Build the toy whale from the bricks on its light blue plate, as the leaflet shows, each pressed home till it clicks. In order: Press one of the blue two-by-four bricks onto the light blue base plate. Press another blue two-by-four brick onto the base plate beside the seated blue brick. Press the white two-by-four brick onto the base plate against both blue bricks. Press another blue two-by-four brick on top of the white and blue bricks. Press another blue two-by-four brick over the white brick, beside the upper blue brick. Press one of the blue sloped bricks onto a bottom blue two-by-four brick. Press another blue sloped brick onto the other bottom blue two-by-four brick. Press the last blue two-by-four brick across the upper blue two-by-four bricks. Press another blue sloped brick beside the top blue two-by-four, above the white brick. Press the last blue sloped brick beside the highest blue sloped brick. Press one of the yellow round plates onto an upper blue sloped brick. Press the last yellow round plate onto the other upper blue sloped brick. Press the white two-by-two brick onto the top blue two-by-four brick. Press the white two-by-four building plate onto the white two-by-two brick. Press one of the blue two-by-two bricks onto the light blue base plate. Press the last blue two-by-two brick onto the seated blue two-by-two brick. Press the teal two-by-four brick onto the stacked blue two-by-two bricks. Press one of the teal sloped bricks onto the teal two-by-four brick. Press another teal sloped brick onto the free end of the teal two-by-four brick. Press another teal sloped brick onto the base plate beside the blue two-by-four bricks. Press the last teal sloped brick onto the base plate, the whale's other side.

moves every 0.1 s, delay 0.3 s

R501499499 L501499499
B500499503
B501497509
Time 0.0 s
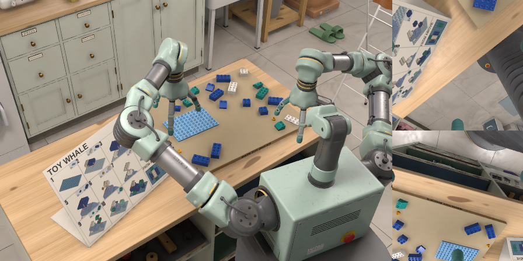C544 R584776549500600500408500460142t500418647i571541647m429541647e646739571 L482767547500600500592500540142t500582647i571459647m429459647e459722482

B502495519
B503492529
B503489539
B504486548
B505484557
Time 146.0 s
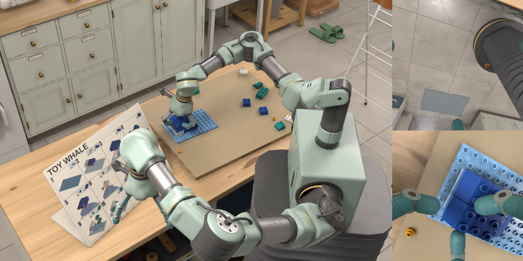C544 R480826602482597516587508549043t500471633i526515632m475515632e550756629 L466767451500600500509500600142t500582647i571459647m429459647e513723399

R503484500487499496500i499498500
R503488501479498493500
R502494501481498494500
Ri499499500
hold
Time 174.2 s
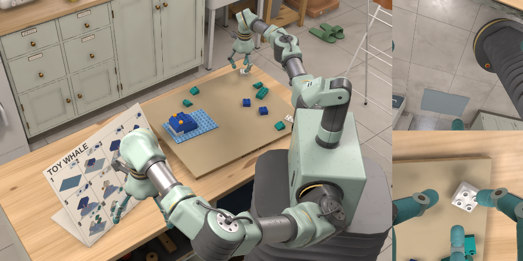C544 R550831703500600500600500501049t500467647i528516646m472516646e583766640 L466767451500600500509500600142t500582647i571459647m429459647e512723399

hold
hold
R501498497
hold
R501497497
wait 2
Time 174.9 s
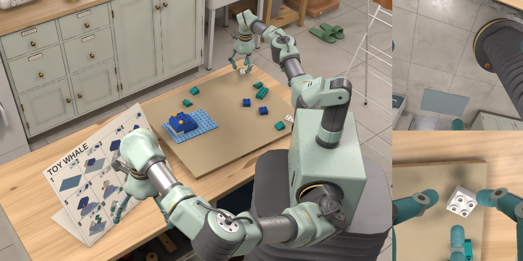C544 R550831703500600500600500501049t500467647i528516646m472516646e583766640 L466767451500600500509500600142t500582647i571459647m429459647e512723399

hold
R501505497
R501512497
R501516497
R501514498
R501508498
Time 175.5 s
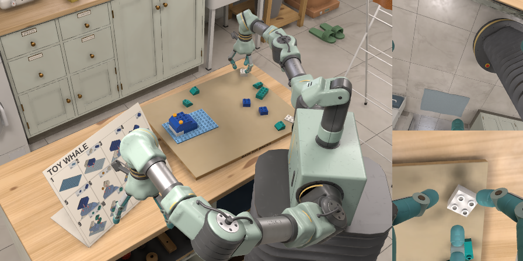C544 R550832703500600500600500501049t500467647i528516646m472516646e583766640 L466767451500600500509500600142t500582647i571459647m429459647e512723399

hold
hold
hold
R501498498500501501500t500504500i497498500m503499500
Rt500511500i491495500m509495500
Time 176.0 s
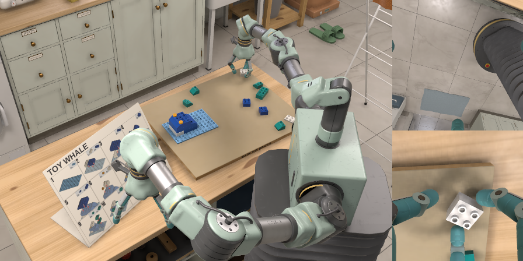C544 R550837702500600500600500501049t500467647i528516646m472516646e582768640 L466767451500600500509500600142t500582647i571459647m429459647e512723399

Rt500504499i496498499m504498499
R501498498500500501500t500502500i498499500m501499500
Rt500502500i498499500m501499500
Rt500507498i493496498m507496498
Rt500511496i488493495m512493495
Rt500510496i487493494m513493494
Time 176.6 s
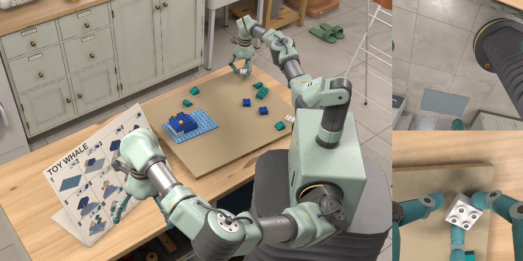C544 R550837702499600500600501500038t500474646i523513646m476514646e582768640 L466767451500600500509500600142t500582647i571459647m429459647e512723399

R501498498500500499500t500506498
R501496497t500503499m512496496
R499489495
R496481490
R488477479500498500500
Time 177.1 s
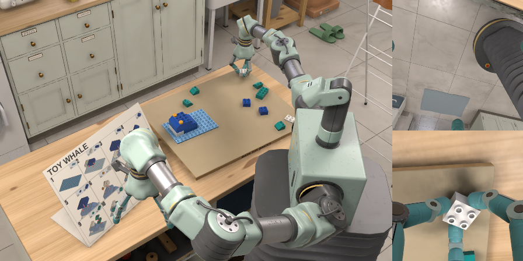C544 R550837702499600500600501500027t500483644i521509645m478510645e582768640 L466767451500600500509500600142t500582647i571459647m429459647e512723399

R480477467500496500500i487496495
R470481455500494500500
R464484447500493500500m513497495
R460487442500491500500
R459488440499490500500
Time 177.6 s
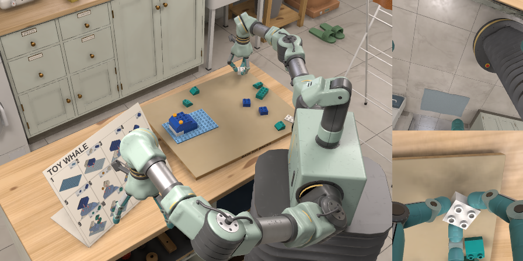C544 R544829693500600500600500504027t500483644i521509645m478509645e591765640 L466767451500600500509500600142t500582647i571459647m429459647e512723399

R459489440499489500500
R460489440499488500500i487497495
R460489440499488500500
R460488441499488500500
R460488441500488500500
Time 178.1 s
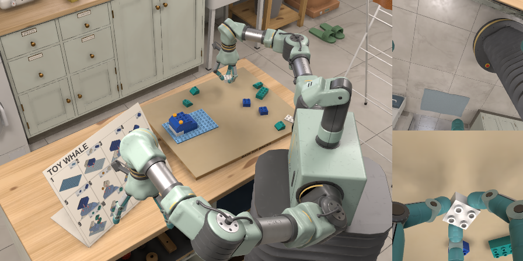C544 R527825670500600500599500517027t500483644i521509645m478510645e591764640 L466767451500600500509500600142t500582647i571459647m429459647e512723399

R460488441500488501500e464494496 Le498500503
R460488440500488501500
R460488441499488500500
R460488441499489500500
R460488441499490500500
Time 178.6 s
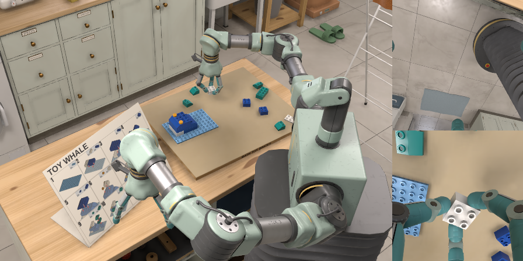C544 R507820641500600500593500537027t500483644i521509645m478510645e579762639 L466767451500600500509500600142t500582647i571459647m429459647e512723399

R462490444500492501500
R465493449500493500500
R473499460500495500500
R481504470
R490505483
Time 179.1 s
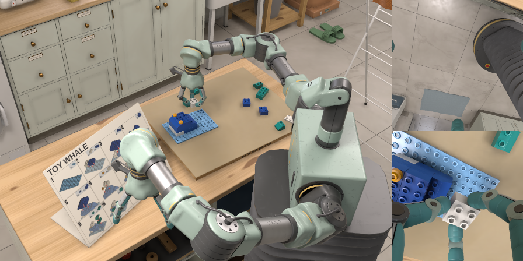C544 R491817619500600500587500549027t500483644i521509645m478510645e559760634 L466767451500600500509500600142t500582647i571459647m429459647e512723399

Ri487498495
R500499498
R501498499500499501500
hold
hold
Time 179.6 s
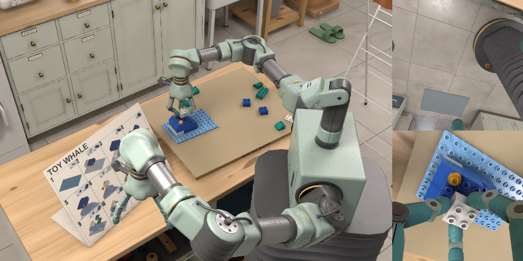C544 R484818609500600500585500552027t500483644i521509645m478510645e552761631 L466767451500600500509500600142t500582647i571459647m429459647e513723399

hold
Rm514498495
R502499500
R502499501
hold
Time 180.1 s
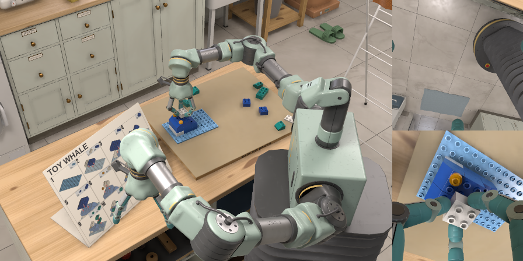C544 R484818609500600500585500553027t500483644i521510645m478510645e552761631 L466767451500600500509500600142t500582647i571459647m429459647e513723399

hold
hold
R502504498501501498500
R502508498502502496500
R502509498
hold
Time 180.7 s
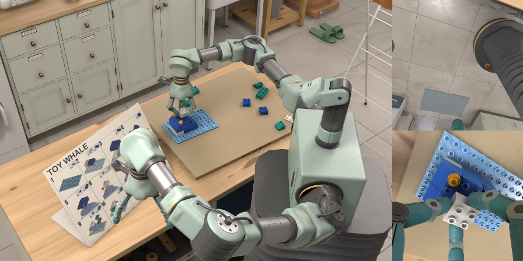C544 R485818609500600500585500553027t500483644i521510645m478510645e552761631 L466767451500600500509500600142t500582647i571459647m429459647e513723399

R500501499
hold
R501499498
R502499498
R503500499
